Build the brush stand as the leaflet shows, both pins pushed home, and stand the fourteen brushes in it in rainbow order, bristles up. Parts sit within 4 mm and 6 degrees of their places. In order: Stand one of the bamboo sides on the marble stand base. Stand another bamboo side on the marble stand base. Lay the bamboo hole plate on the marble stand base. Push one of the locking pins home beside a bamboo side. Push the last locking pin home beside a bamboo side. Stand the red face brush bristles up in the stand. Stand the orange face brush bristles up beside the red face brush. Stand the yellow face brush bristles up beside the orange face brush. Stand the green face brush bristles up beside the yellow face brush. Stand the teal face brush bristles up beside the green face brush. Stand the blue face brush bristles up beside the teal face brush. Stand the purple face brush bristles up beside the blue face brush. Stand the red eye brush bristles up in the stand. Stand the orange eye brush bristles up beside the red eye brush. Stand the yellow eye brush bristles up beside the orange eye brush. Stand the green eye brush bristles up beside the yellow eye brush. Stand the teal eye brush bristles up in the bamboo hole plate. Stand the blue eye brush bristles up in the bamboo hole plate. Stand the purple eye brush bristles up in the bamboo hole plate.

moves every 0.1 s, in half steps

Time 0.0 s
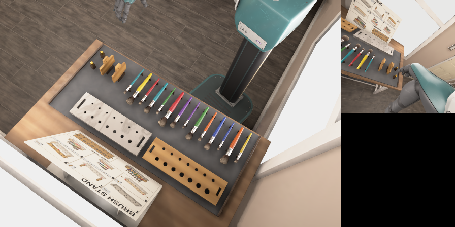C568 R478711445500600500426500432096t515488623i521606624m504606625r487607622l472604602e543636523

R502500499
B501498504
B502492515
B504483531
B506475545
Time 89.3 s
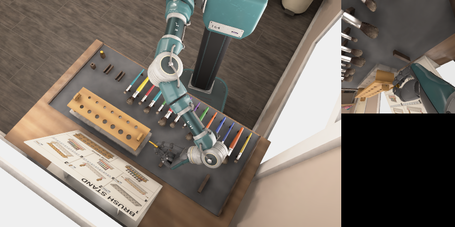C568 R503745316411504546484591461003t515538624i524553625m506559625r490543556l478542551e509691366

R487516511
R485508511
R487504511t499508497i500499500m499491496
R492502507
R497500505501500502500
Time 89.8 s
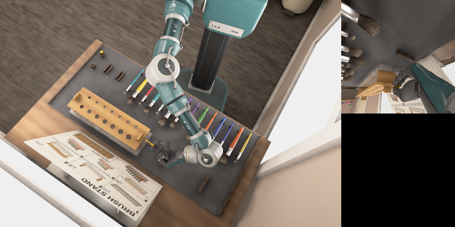C568 R499747318411502546482590461004t515537624i524553625m506559625r490543556l478542551e506693367

Rt499509497m500492496
R503498501500500500500
R503498501
hold
hold
R499500504499500498500
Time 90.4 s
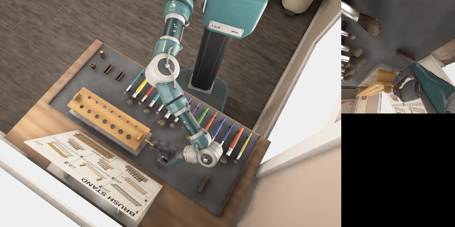C568 R499747319411501546481590462004t515537624i524553625m506559625r490543556l478542551e506693367

R494502506499500496500
R492504507
R492506507
R492506507e494498502
R494506506
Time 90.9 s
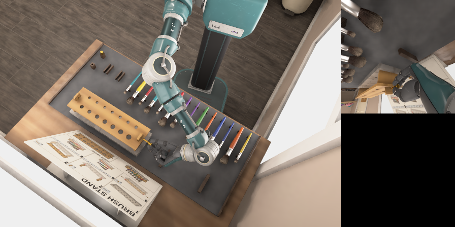C568 R497749320411503546483591461004t515537624i524553625m506559625r490543556l478542551e503693368

R496504506
R496502506
R496500506
R496500506
R496498506
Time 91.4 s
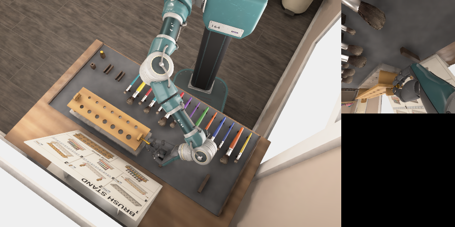C568 R495750321411503546483591461004t515537624i524553625m506559625r490543556l478542551e501693369

R497498505
Rt499510497m500491496
hold
Rt499511497
hold
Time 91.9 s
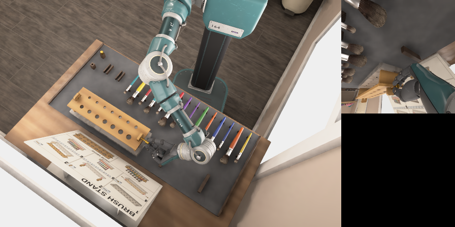C568 R495750321411503546483591461004t515537624i524553625m506559625r490543556l478542551e500693369

hold
Rt499512496
Rm500490495
hold
R501500502501500502500i499498499
R499500503t499513495
